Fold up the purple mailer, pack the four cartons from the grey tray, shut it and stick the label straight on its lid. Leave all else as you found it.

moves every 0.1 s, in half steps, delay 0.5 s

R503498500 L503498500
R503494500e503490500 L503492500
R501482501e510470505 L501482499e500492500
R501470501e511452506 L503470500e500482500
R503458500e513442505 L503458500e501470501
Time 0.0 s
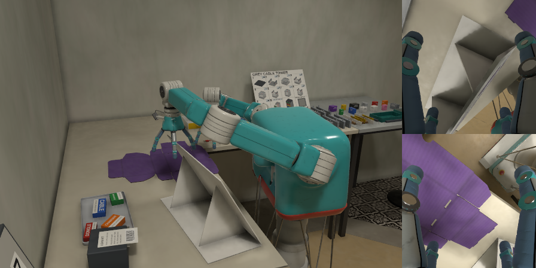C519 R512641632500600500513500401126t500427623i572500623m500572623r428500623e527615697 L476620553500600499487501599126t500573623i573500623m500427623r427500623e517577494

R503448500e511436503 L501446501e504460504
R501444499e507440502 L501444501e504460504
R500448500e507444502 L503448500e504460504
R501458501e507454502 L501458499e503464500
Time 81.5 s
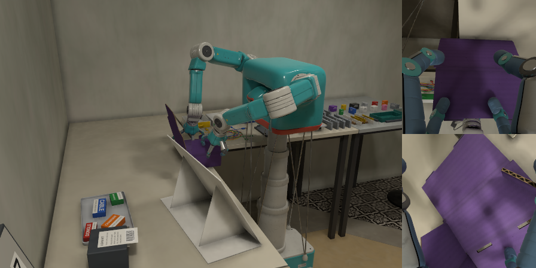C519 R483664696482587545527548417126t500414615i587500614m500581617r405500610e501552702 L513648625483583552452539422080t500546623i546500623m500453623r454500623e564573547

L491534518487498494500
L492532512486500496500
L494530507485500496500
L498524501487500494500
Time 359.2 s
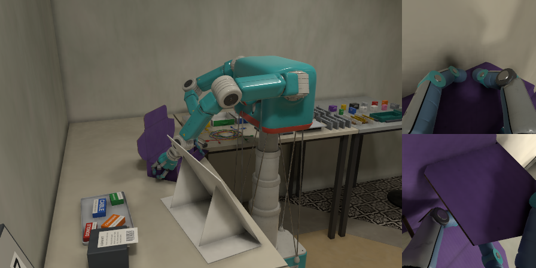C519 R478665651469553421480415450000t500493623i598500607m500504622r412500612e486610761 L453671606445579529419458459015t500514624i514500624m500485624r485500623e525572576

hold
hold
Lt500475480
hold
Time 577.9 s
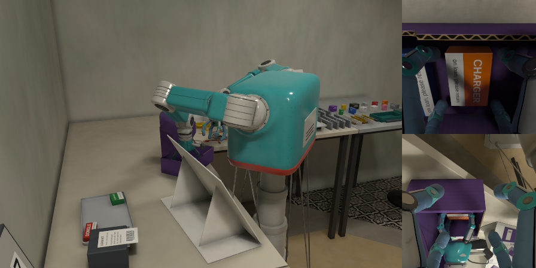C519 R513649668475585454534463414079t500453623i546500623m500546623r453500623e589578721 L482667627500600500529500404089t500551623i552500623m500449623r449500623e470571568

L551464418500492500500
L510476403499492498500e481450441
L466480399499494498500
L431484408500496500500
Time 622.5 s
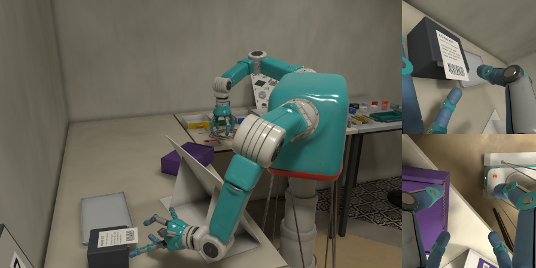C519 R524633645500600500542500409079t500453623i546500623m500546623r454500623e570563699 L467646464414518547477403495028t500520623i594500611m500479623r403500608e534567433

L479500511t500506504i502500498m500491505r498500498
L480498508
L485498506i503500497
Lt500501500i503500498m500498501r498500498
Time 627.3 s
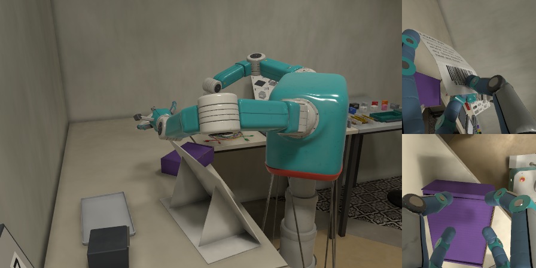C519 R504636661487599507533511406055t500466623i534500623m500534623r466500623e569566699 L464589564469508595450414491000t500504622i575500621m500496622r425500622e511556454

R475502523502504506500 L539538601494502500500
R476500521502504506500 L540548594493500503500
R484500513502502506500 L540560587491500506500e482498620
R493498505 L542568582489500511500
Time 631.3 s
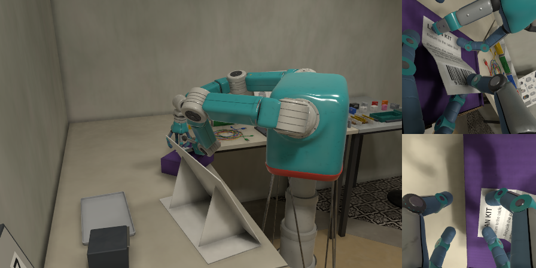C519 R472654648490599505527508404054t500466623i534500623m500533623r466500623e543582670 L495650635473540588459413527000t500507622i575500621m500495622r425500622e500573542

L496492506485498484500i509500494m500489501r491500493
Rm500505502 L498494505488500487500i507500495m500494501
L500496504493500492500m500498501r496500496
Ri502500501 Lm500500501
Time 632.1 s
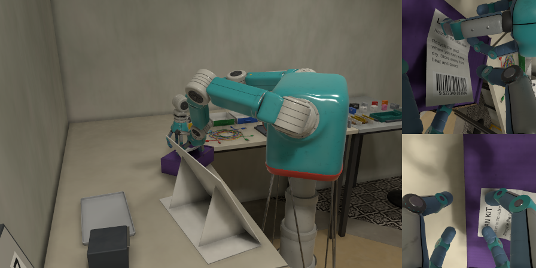C519 R472653648490599505527508404054t500466623i534500623m500533623r466500623e543582670 L492648636484565575439434544038t500521623i596500609m500470623r405500610e504561547

L510494494m500505499r500500501
Rm500507501 L513494490
L515492490r500500501
L520490490
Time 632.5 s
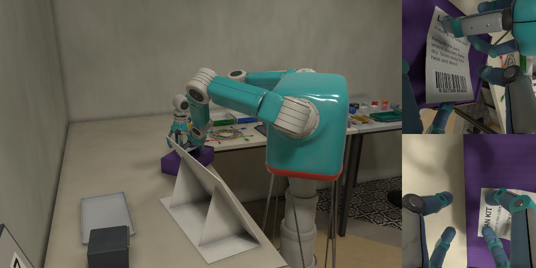C519 R472654648490599505527508404054t500466623i534500623m500533623r466500623e543582670 L493647636485565574439435544035t500522623i596500609m500473624r404500608e504560547

Ri503500501 L523488488
L528486484502500504500r499500499
L528482484502500506500e510474503
R503512501m500508502 L518488491502500504500e508484503
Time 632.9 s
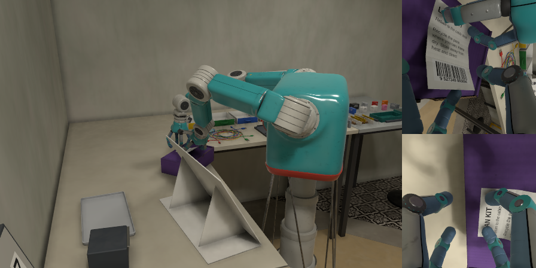C519 R472654648490599505527508404054t500466623i534500623m500534623r466500623e543582670 L496646634484565574439435544031t500522623i596500609m500478623r404500608e505557547

Le503496501
hold
hold
hold
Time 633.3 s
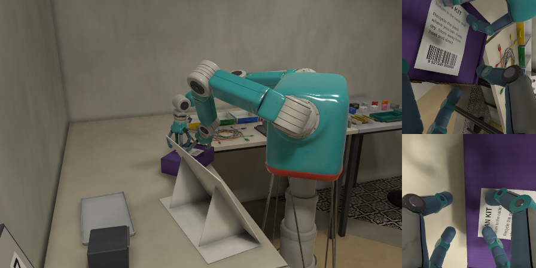C519 R472654648490599506527508404054t500466623i534500623m500534623r466500623e543582670 L502643631483564575440433544030t500521623i596500609m500478623r405500610e506552547

hold
Rm500509502
L499500503
Ri504500502
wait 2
Rm500509502 L512464476503502503500
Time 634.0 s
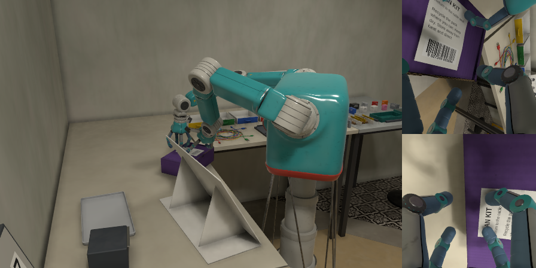C519 R472654648490599505527508404054t500466623i534500623m500534623r466500623e543582670 L503643631483564575441432543030t500521623i596500609m500478623r405500610e507551547

L517430452505502507500
Rm500509502 L503418443506502510500
R503510501 L484420444509502511500e495440435
R503496501m500509502 L467422446512502513500e491452424
R509480496 L460426449512502513500e488464417
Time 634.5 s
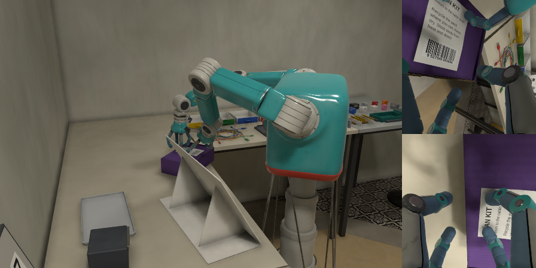C519 R472654648490599505527508404055t500466623i534500623m500534623r466500623e543582670 L503643631483563575441432543030t500521623i596500609m500478623r405500610e506549545

R539478473497500493500i502500500 L457426448513502512500e490470411
R567482453492500486500i498500499m500496499 L459424448513502512500e495474407
R567494458494500490500m500493498 L459424448512500513500
R546504475i497500499m500493498 L461430451512500513500
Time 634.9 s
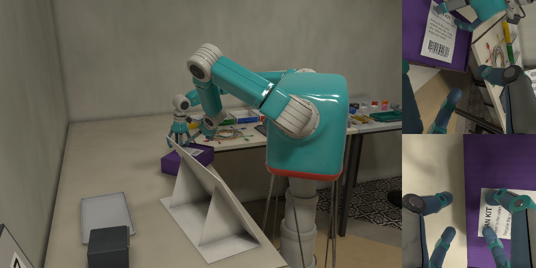C519 R472653648490599505527508404056t500466623i534500624m500535624r466500623e544582671 L502625618479557580447425540030t500521623i596500609m500478623r405500610e505535530

R523514488 L477458470507502508500
R509520494 L494486490
R504524498m500499500
R503522501
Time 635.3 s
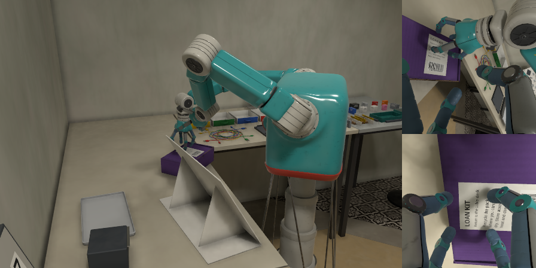C519 R482650642496600502527503404061t500466623i536500624m500540625r466500623e546579676 L492608607475547585455417532030t500521623i596500609m500478623r405500610e504529510

R502516499
R502512499
R502496499m500499501
R506478498i500500501
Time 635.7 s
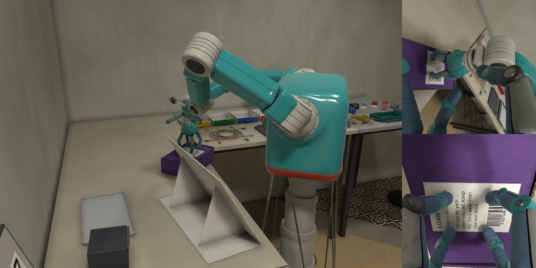C519 R486654639497600502527503404056t500466623i534500623m500535623r466500623e547581676 L488601602474542587459414529030t500522623i596500609m500478623r405500610e504528503

R518472491
R532482483
R523502488
R509518496
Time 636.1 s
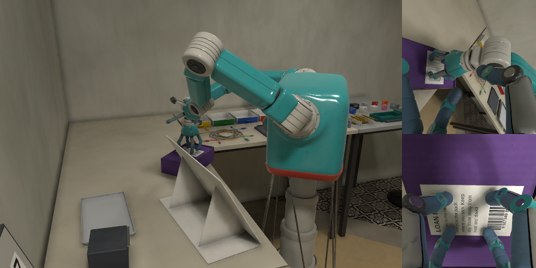C519 R486655639497600502527503404056t500466623i534500623m500535623r466500623e547581676 L488601602474542587459414529030t500522623i596500609m500478623r405500610e504528503

R502526499 L500498500
R502524499
R504516498
Rm500501500
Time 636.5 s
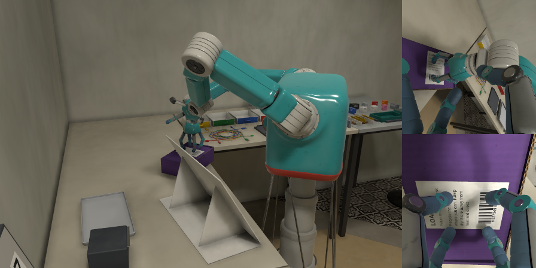C519 R490651637497600502527503404055t500466623i535500624m500534624r465500623e548579679 L488601602474542587459414529030t500522623i596500609m500478623r405500610e504528503

hold
hold
R504488498t500495500i504500500m500506500r495500500 Lt500505500m500496500
R508462503t500487500i515500500m500517500r485500500 Lt500513500m500488500
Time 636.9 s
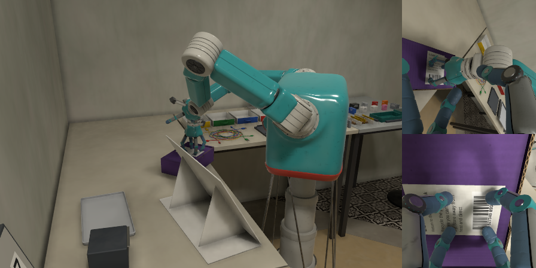C519 R490655637496600502527503404054t500466623i535500623m500534623r465500623e548581678 L488601602474542587459414529030t500522623i596500609m500478623r405500610e504528503

R523440525502500506500i514500500m500514500r486500500 Lt500514500m500486500
R545434547504500509500i509500500m500509500r491500500
R552434559504500509500r497500500
R553436561506500509500
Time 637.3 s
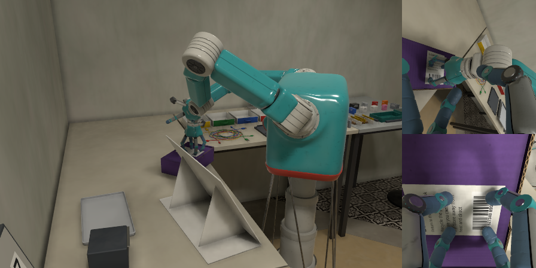C519 R490655637497600502527503404055t500465623i534500623m500534623r465500623e548580678 L488601602474542587459414529030t500522623i596500609m500478623r405500610e504529503

R550438559506500509500
R550438559506500509500
R552436559506500509500e574456543
R548440554504500509500e573458535
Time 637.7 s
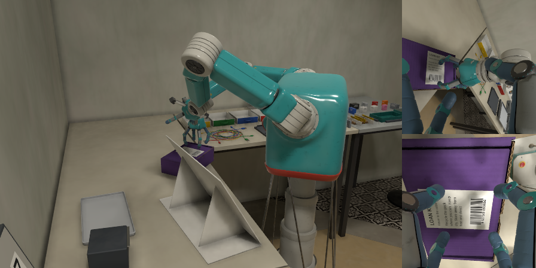C519 R497643644492600504527506404081t500453623i547500623m500548623r452500623e557571689 L488601602474542587459414529057t500536623i596500609m500465623r405500610e504528503

R529464534502500506500
hold
R500498500
hold
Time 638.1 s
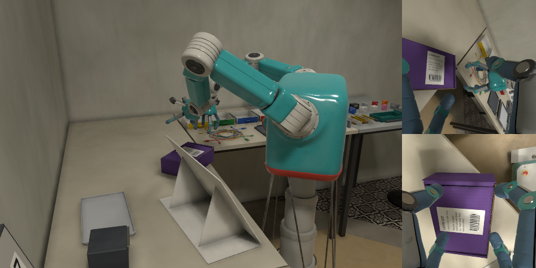C519 R507629658485598508527512404081t500453623i547500623m500548623r452500623e573561701 L488601602474542587459414529059t500536623i596500609m500463623r405500610e504528503

hold
hold
L504496498
hold
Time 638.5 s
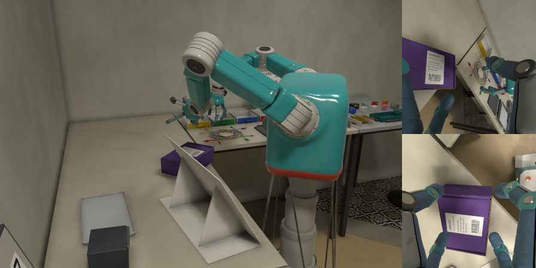C519 R512623664481598510526515405081t500453623i547500623m500548623r452500623e579558703 L488601602474542587459414529060t500536623i596500609m500463623r405500610e504528503

hold
hold
L502496499
hold
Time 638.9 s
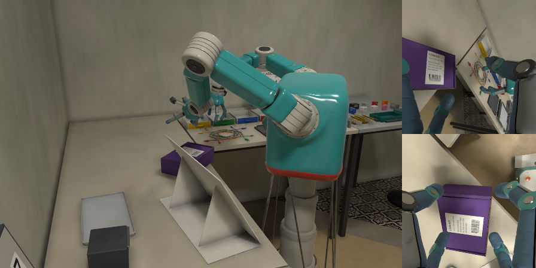C519 R512623664482598510526515405081t500453623i547500623m500548623r452500623e579558703 L488601602474542587459414529060t500536623i596500609m500463623r405500610e505528503

hold
hold
hold
hold
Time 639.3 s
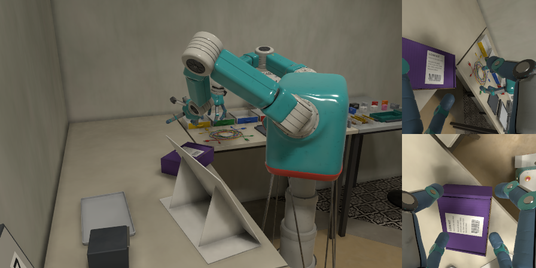C519 R512623664482598510526515405081t500453623i547500623m500548623r452500623e579558703 L488601602474542587459414529060t500536623i596500609m500463623r405500610e505528503

hold
hold
hold
hold
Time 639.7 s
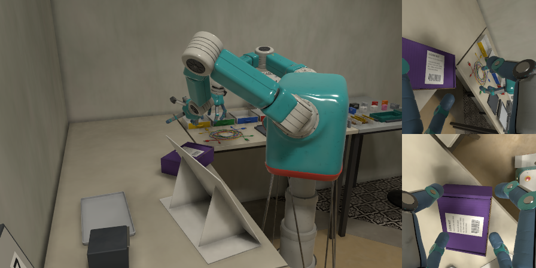C519 R512623664482598510526515405081t500453623i547500623m500548623r452500623e579558703 L488601602474542587459414529060t500536623i596500609m500463623r405500610e505528503

done
